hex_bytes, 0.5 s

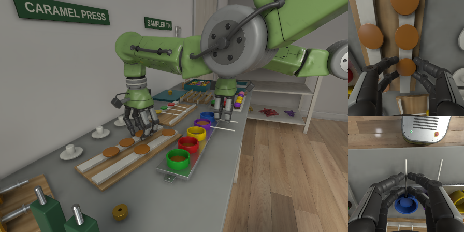R 176 268 614, 0 100 0, -42 0 -91, 5, tips 18 -10 147, 18 11 147, -18 10 147, -18 -10 147. L -113 272 523, 0 100 0, -79 0 62, 30, tips 18 23 146, 18 -23 146, -18 -23 147, -18 23 146. Base. Camera 298, -1 39 92, 100 3 0

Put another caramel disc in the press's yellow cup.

5C57185B47FD7FC879E178007C67FE80082C7FF8008337FE8007CD7FF6CD61158F800800800E36800800800800800800800800800800800800800800800
